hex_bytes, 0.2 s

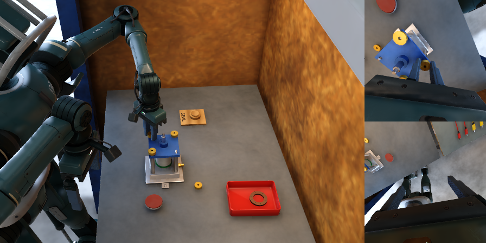R -206 739 628, 0 100 0, -17 0 -98, 110. L -91 967 1041, 0 100 0, -69 0 72, 23. Base. Camera 1105, 1 66 75, 100 -2 0

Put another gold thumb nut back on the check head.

8008008008008008000007FE8028027FC7FED4FFF2800800800
